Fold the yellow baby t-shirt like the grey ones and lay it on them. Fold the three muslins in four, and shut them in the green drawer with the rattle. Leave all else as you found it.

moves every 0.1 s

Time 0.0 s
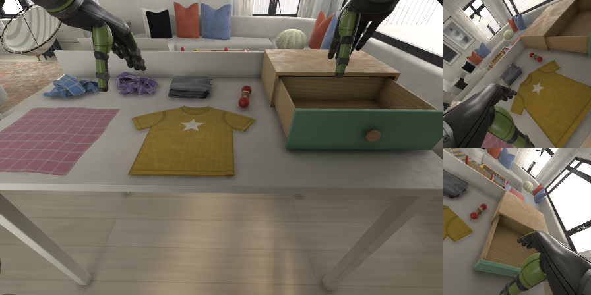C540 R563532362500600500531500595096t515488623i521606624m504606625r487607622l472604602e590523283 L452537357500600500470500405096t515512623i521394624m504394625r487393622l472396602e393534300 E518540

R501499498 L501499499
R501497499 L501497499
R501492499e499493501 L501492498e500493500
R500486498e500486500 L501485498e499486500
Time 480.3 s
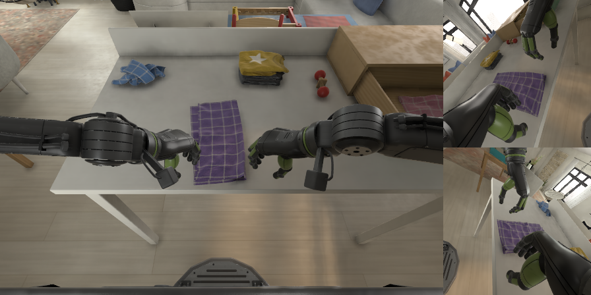C554 R529607315498600499419499559038t515520624i521574625m504573626r487574622l473575609e624553281 L480608318502600500440501420038t515480624i521427626m504427626r487426621l473425609e388546290 E500554

R485509507500515501500 L508508503500489499500
R485509507500515501500 L508508503499489499500
R485510507500515501500 L507508504499488500500
R485510507500515501500 L507508503500488500500e515507514
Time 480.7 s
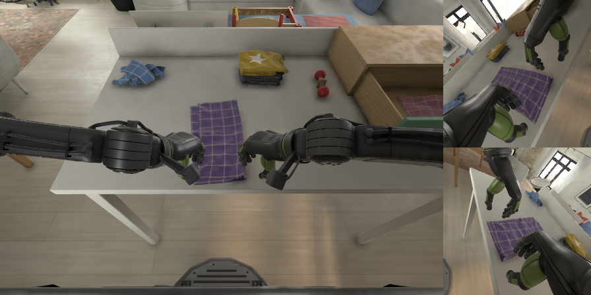C554 R523612319497600499435499576038t515520624i521574625m504573626r487574622l473575609e617559289 L484612320503600499455501411038t515480624i521427626m504427626r487426621l473425609e394550296 E500554

R485509507500515501500e482512518 L508509503500489499500
R485509507500515502500e480511517 L508509503500489499500
R485509507499515501500 L507508503500489499500
R488507506499512501500 L506506502500491499500
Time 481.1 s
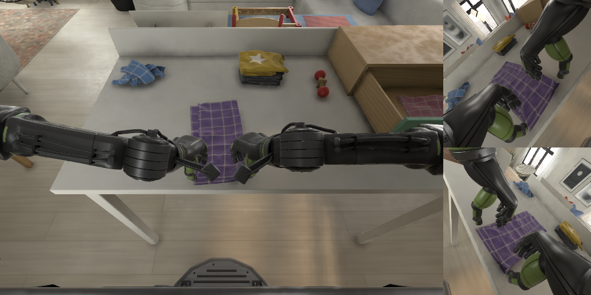C554 R516616322495600499453499588038t515520624i521574625m504573626r487574622l473575609e608564296 L487616321505600499470501405038t515480624i521427626m504427626r487426621l473425609e400554301 E500554

R492505503500508501500 L504504501500494500500
R496502501500504500500 L502501500500497500500
hold
hold
hold
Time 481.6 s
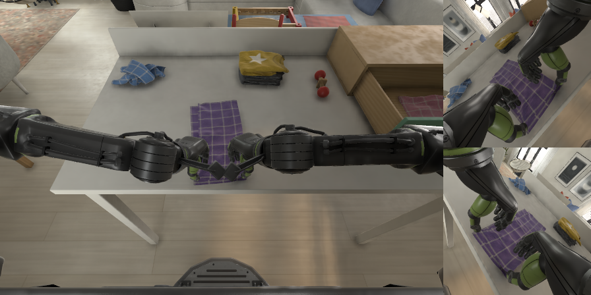C554 R515617323495600499457499590038t515520624i521574625m504573626r487574622l473575609e605566298 L488617322505600500474501403038t515480624i521427626m504427626r487426621l473425609e402556302 E500554

hold
hold
R501500500 L501500500
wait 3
R499504499500498500500 L501504499500501500500
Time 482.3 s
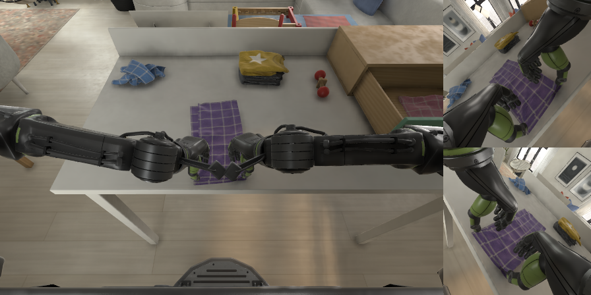C554 R515618323495600499457499590038t515520624i521574625m504573626r487574622l473575609e605566298 L488617322505600499474501403038t515480624i521427626m504427626r487426621l473425609e403556303 E500554

R498510499500497500500 L502510500500503500500
R498512500500496500500 L502513501500503500500
R498511500500496500500 L501511501500503501500
R499507500 L501506500
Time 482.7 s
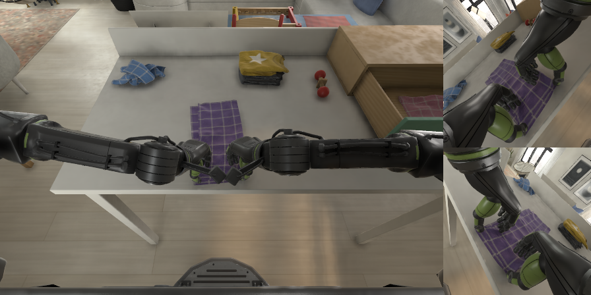C554 R514622324495600498453499588038t515520624i521574625m504573626r487574622l473575609e605569297 L489622323505600499471501404038t515480624i521427626m504427626r487426621l473425609e403559302 E500554

R500502499500499500500
hold
L500499499
R499499499 L500500499
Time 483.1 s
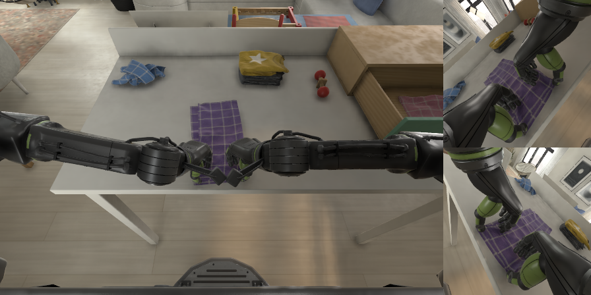C554 R514623324495600498452499588038t515520624i521574625m504573626r487574622l473575609e605569297 L489623323505600499469500405038t515480624i521427626m504427626r487426621l473425609e403559302 E500554

R499503499 L500503499
R499506500 L500506500
R499506499 L500506500
R499504499 L500504499
